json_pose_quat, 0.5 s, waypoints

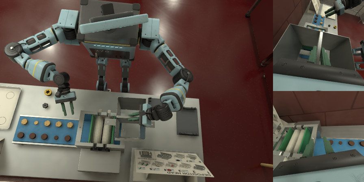R 539 -194 330, 79 22 -58, 27 -96 0, 32. L 563 169 415, 1 -77 -64, -100 -2 0, 14. Base. Camera 887 139 1506, -41 4 -91, -6 100 7
{"right": {"position": [0.539, -0.194, 0.330], "rotation": [0.064, -0.880, -0.118, -0.456], "gripper": 0.032}, "left": {"position": [0.563, 0.169, 0.415], "rotation": [0.297, 0.645, -0.636, 0.302], "gripper": 0.014}, "base": [0.000, 0.000, 0.000]}

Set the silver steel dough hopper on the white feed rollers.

{"right": {"position": [0.538, -0.195, 0.330]}, "left": {"position": [0.593, 0.029, 0.401], "rotation": [0.302, 0.642, -0.638, 0.299], "gripper": 0.000}}
